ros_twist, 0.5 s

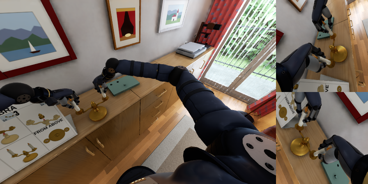R 598 11 183, 3 1 -100, 64 77 3, 11, tips 14 34 123, 24 59 125, 7 60 125, -10 43 56, -22 42 51. L 551 174 185, 3 0 -100, -75 66 -3, 10, tips 15 -32 124, 23 -57 125, 4 -56 124, -10 -43 56, -22 -42 51. Base. Camera 119 -33 597, 65 -28 -70, -39 -92 0

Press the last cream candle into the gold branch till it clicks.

right_twist: {linear: {x: 0.004, y: 0.000, z: 0.030}, angular: {x: 0.00, y: 0.00, z: 0.04}}
right_gripper: {position: 0.000}
right_thumb: {thumb_x: -0.001, thumb_y: -0.010, thumb_z: 0.006}
right_index: {index_x: 0.000, index_y: 0.004, index_z: 0.002}
right_middle: {middle_x: 0.000, middle_y: 0.004, middle_z: 0.002}
right_ring: {ring_x: 0.000, ring_y: 0.000, ring_z: 0.000}
right_little: {little_x: 0.000, little_y: 0.000, little_z: 0.000}
left_twist: {linear: {x: -0.004, y: 0.001, z: 0.029}, angular: {x: 0.00, y: 0.00, z: 0.03}}
left_gripper: {position: 0.000}
left_thumb: {thumb_x: -0.001, thumb_y: 0.003, thumb_z: 0.003}
left_index: {index_x: 0.000, index_y: 0.000, index_z: 0.000}
left_middle: {middle_x: 0.001, middle_y: -0.002, middle_z: 0.001}
left_ring: {ring_x: 0.000, ring_y: 0.000, ring_z: 0.000}
left_little: {little_x: 0.000, little_y: 0.000, little_z: 0.000}
cmd_vel: {linear: {x: 0.000, y: 0.000}, angular: {z: 0.000}}
